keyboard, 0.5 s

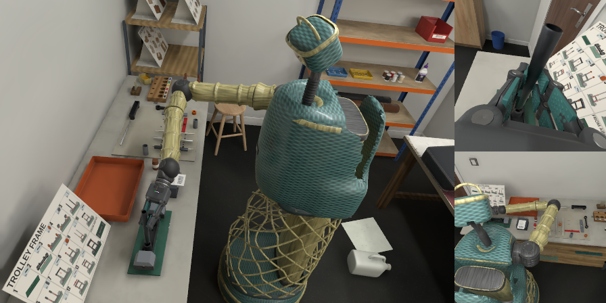R -205 1018 726, -25 42 -87, -96 0 28, 19. Base. Camera 1223, 7 65 75, 99 -10 0

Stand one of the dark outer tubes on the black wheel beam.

> f16 x10
